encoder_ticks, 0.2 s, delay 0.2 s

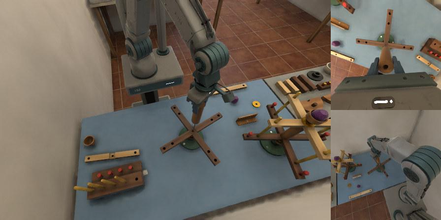R joints -25 16 -4 106 1 57 -9, 489 169 319, 2 0 -100, 50 -87 1, 37. Torso joints 551. Base. Camera 767 -11 799, -53 9 -84, 24 97 -5
1760,2228,1999,3258,2061,2692,1942,37,551,0,0,2048

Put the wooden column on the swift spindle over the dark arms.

1745,2313,1979,3328,2084,2538,1923,27,551,0,0,2048
